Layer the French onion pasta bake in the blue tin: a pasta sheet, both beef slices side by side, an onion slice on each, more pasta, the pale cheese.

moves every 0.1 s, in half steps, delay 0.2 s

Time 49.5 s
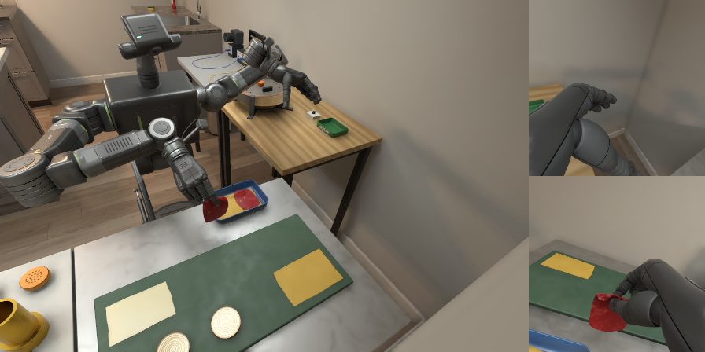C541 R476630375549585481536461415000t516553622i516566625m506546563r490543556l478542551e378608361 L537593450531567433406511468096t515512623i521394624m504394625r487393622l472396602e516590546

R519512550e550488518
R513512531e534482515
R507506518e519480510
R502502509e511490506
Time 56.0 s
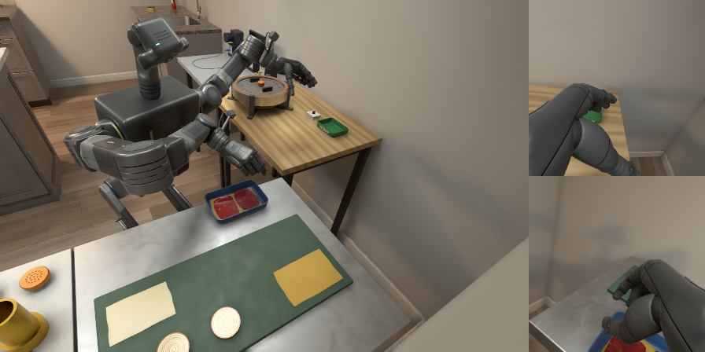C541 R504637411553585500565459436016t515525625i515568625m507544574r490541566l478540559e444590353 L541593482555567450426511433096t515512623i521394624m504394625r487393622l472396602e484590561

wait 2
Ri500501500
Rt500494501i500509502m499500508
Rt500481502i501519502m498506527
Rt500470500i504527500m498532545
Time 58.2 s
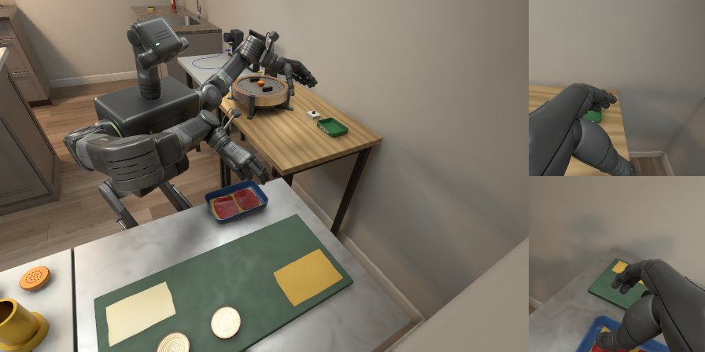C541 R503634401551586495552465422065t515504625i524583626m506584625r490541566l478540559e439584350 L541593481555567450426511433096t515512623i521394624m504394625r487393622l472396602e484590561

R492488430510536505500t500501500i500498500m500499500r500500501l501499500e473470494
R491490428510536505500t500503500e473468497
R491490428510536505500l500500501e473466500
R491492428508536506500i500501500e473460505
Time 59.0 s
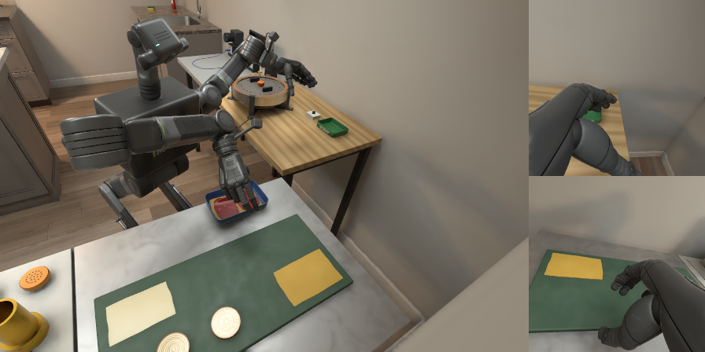C541 R499630369537591484504481402055t515512625i524581626m506581625r490541566l479539560e427572347 L541593481555567450426511433096t515512623i521394624m504394625r487393622l472396602e484590561

R492498427510536505500e489486502
R492498430510536505500e493500495
R491500428510536505500
R491502428510536505500
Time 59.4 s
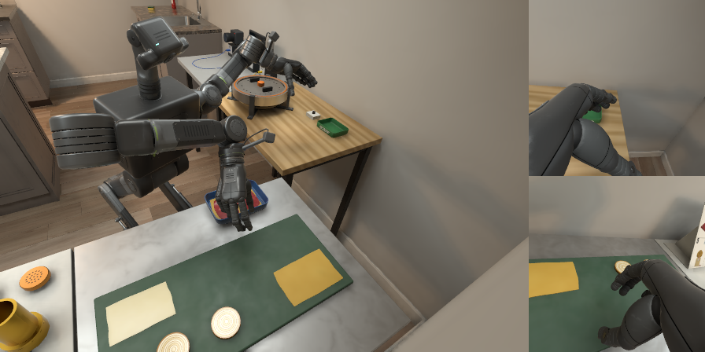C541 R498630356530594483482488402055t515512625i524581626m506581625r490541566l479539560e425570346 L541593481555567450426511433096t515512623i521394624m504394625r487393622l472396602e484590561

R491504426510536505500
R492504427510536505500e505502503
R492506427510536505500e509500508
R494504429510536505500
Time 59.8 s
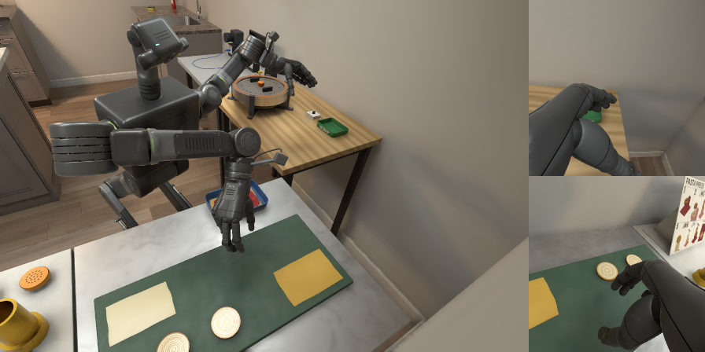C541 R496631339521596484455495411055t515512625i524581626m506581625r490541566l479539560e425574344 L541593481555567450426511433096t515512623i521394624m504394625r487393622l472396602e484590561

R491508428510536505500
R489512427510536505500
R491512428510536505500
R492514427510536505500
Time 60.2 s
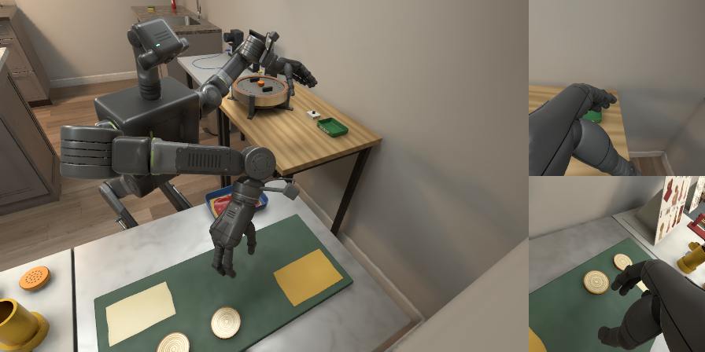C541 R495633324513598486433498425055t515512625i524581626m506581625r490541566l479539560e428578344 L541593481555567450426511433096t515512623i521394624m504394625r487393622l472396602e484590561

R492518430510534505500
R491524431507528505500
R492528433505522503500
R490532440501512502500
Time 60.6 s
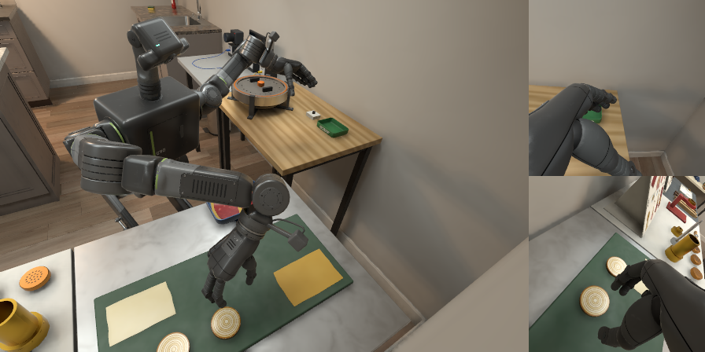C541 R493637309506599492417500444055t515512625i524581626m506581625r490541566l479539560e436587345 L541593481555567450426511433096t515512623i521394624m504394625r487393622l472396602e484590561

R491532450
R492524467
R496516480
R498508491
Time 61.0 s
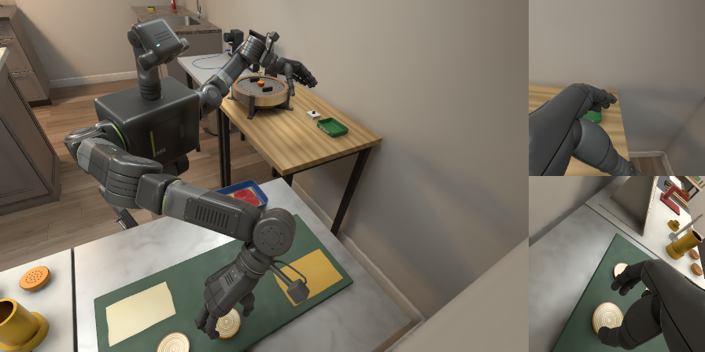C541 R492644298504600493413500451055t515512625i524581626m506581625r490541566l479539560e440595346 L541593481555567450426511433096t515512623i521394624m504394625r487393622l472396602e484590561

hold
hold
R498500501
R504506505
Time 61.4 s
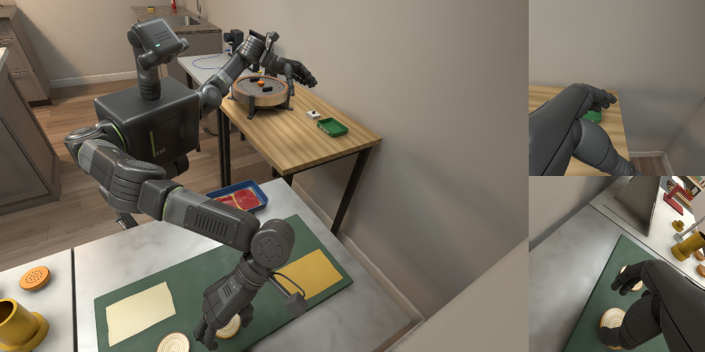C541 R492646296504600492413500451055t515512625i524581626m506581625r490541566l479539560e441596346 L541593481555567450426511433096t515512623i521394624m504394625r487393622l472396602e484590561

R508514509
R507522508
R503528503
R497528500
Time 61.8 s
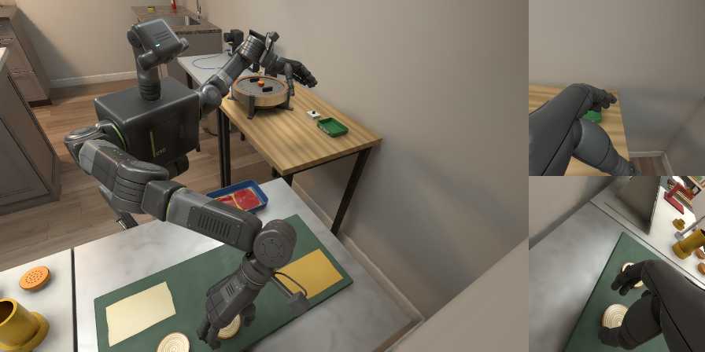C541 R493648297504600492413500451055t515512625i524581626m506581625r490541566l479539560e442598347 L541593481555567450426511433096t515512623i521394624m504394625r487393622l472396602e484590561

R496526501
R493520504
R492514507
R489506515
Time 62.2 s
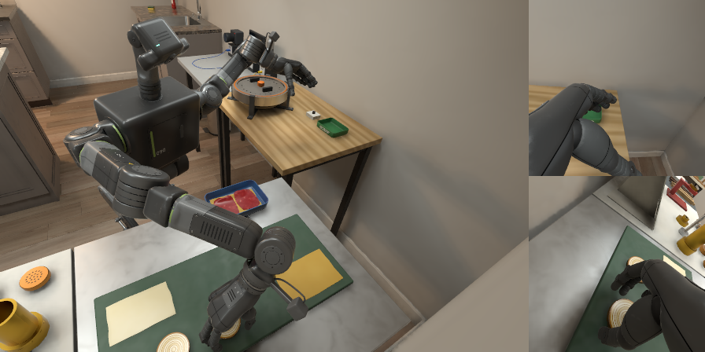C541 R493655298504600492413500451055t515512625i524581626m506581625r490541566l479539560e441600346 L541593481555567450426511433096t515512623i521394624m504394625r487393622l472396602e484590561

R484502524
R478498535
R475498541
R470498548
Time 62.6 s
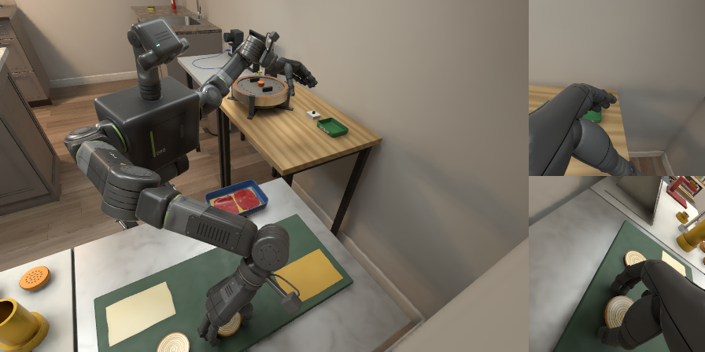C541 R491656303504600492413500451055t515512625i524581626m506582625r490541566l479539560e436597342 L541593481555567450426511433096t515512623i521394624m504394625r487393622l472396602e484590561

R468498552
R466498556
R465498557
R465498557
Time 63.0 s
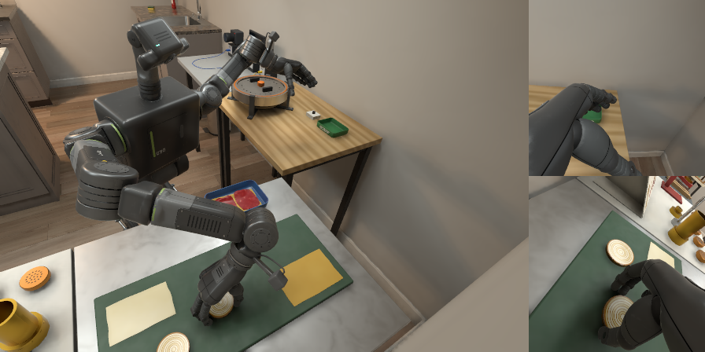C541 R485656313504600492413500450055t515512625i524581626m506582625r490541566l479539560e429592338 L541593481555567450426511433096t515512623i521394624m504394625r487393622l472396602e484590561

R465498557
R466498559
R465498560e484470503
R466498556e487468506
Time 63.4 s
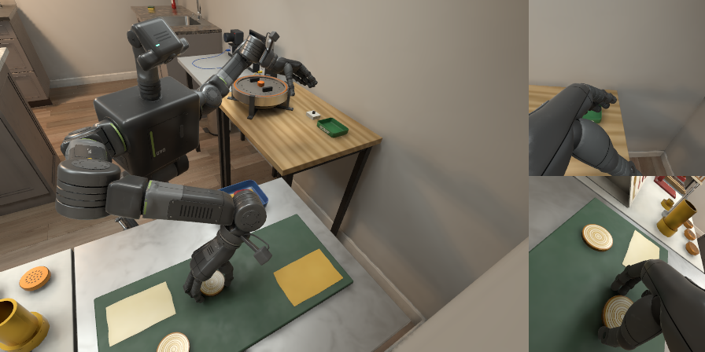C541 R479656324505600492413500450055t515512625i524581626m506582625r490541566l479539560e424589336 L541593481555567450426511433096t515512623i521394624m504394625r487393622l472396602e484590561

R467498553e490478504
R468502549
R473498542
R479500531m500499500
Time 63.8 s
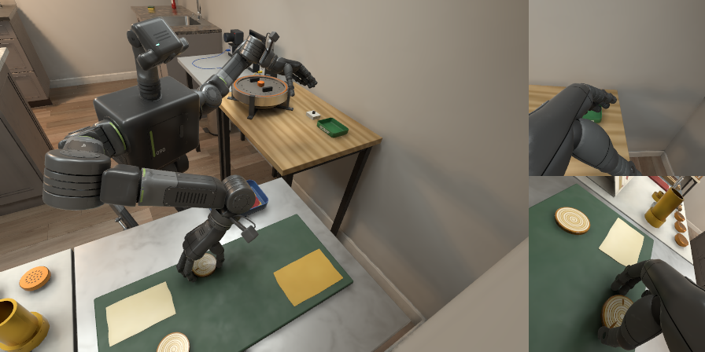C541 R472656336504600492413500450055t515512625i524581626m506582625r490541566l479539560e421584336 L541593481555567450426511433096t515512623i521394624m504394625r487393622l472396602e484590561

R484498524t500501499
R487498519
R487500519
R488500516
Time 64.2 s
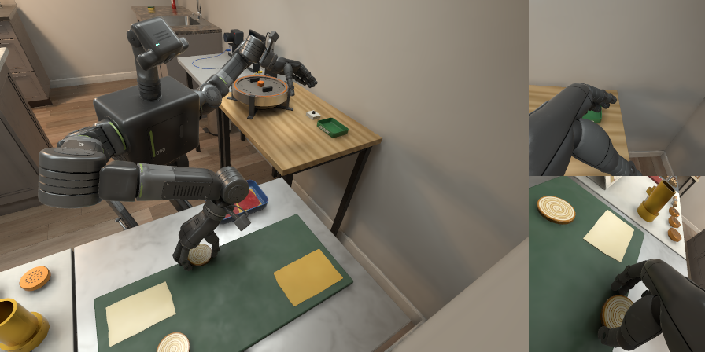C541 R468656343504600492413500451054t515512624i524581626m506582625r490541566l479539560e420582336 L541593481555567450426511433096t515512623i521394624m504394625r487393622l472396602e484590561

R489498512
R492498507
hold
hold
